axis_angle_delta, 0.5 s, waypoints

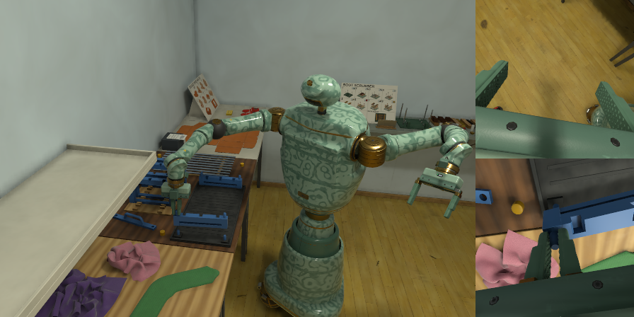R 670 -271 129, 11 7 -99, -64 76 -1, 11. L 243 526 343, 63 0 -78, -18 -97 -15, 110. Base. Camera 1374 756 1004, -64 -62 -46, -70 71 2

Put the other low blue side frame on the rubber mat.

right position: 0.1 0.5 -1.8; rotation: 0.18 0.08 -0.98 4.2; gripper: 0.0
left position: 0.0 0.0 0.0
